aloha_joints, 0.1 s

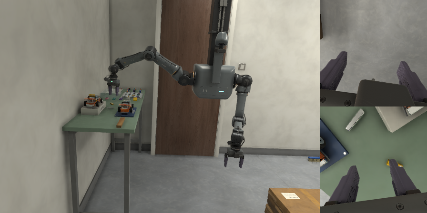R joints 161 51 77 71 50 51 -38, 36 -832 962, 0 0 -100, -33 -94 0, 56. L joints 6 -2 -18 88 -3 -94 21, 450 107 582, 0 0 -100, 0 -100 0, 94. Torso joints 285. Base. Camera 1813 -384 1325, -97 -3 -25, -4 100 5
[0.109, -0.040, -0.311, 1.532, -0.049, -1.648, 0.362, 1.00, 2.818, 0.885, 1.345, 1.233, 0.864, 0.896, -0.656, 0.59, 0.285, 0.000, 0.000, 0.000]

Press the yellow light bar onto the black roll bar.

[0.109, -0.039, -0.312, 1.530, -0.049, -1.646, 0.363, 1.00, 2.913, 0.986, 1.250, 1.088, 0.911, 0.930, -0.361, 0.59, 0.285, 0.000, 0.000, 0.000]
